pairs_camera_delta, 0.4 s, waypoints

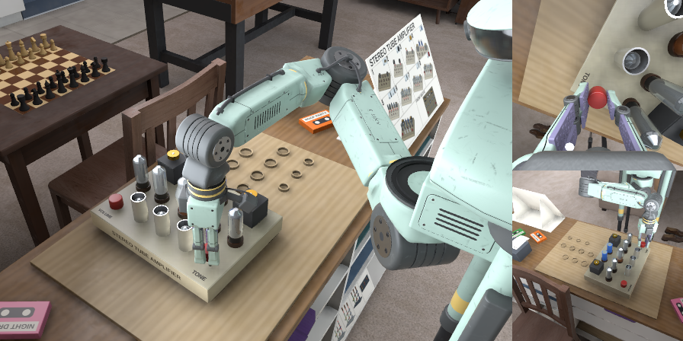R -88 146 882, -4 78 62, 11 -62 78, 28. Base. Camera 785, 4 -78 -62

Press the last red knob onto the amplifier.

position x=+0 y=+9 z=+10 grip=-11 | base forward=+0 left=+0 turn_left=+0.0
